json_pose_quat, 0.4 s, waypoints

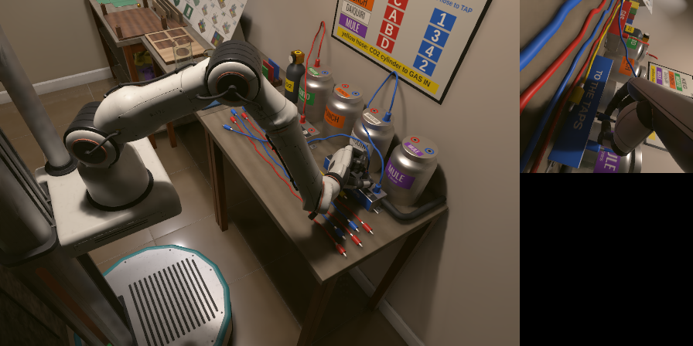R 774 -220 77, 90 -28 -34, 33 94 9, 1, tips 23 50 154, 26 81 157, 9 64 89, -14 62 79, -31 60 72. Base. Camera 69 -696 866, 36 59 -72, 87 -50 2
{"arm": {"position": [0.774, -0.220, 0.077], "rotation": [0.572, 0.164, 0.801, -0.061], "gripper": 0.001, "thumb": [0.023, 0.050, 0.154], "index": [0.026, 0.081, 0.157], "middle": [0.009, 0.064, 0.089], "ring": [-0.014, 0.062, 0.079], "little": [-0.031, 0.060, 0.072]}, "base": [0.000, 0.000, 0.000]}

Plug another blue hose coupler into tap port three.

{"arm": {"position": [0.772, -0.222, 0.065], "rotation": [0.571, 0.164, 0.802, -0.061], "gripper": 0.000, "thumb": [0.027, 0.066, 0.146], "index": [0.029, 0.064, 0.148]}}
